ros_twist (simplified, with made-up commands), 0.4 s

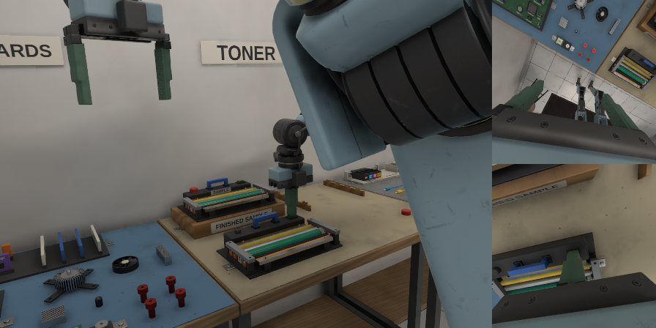R 492 -184 65, 0 -1 -100, -28 -96 0, 0. L 425 284 387, 0 0 -100, 0 -100 0, 110. Base. Camera -39 533 384, 68 -70 -21, -73 -69 -5

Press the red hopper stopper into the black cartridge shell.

right_twist: {linear: {x: -0.043, y: -0.074, z: 0.043}, angular: {x: -0.01, y: 0.00, z: 0.09}}
right_gripper: {position: 0.040}
left_twist: {linear: {x: 0.000, y: 0.000, z: 0.000}, angular: {x: 0.00, y: 0.00, z: 0.00}}
left_gripper: {position: 0.110}
cmd_vel: {linear: {x: 0.000, y: 0.000}, angular: {z: 0.000}}
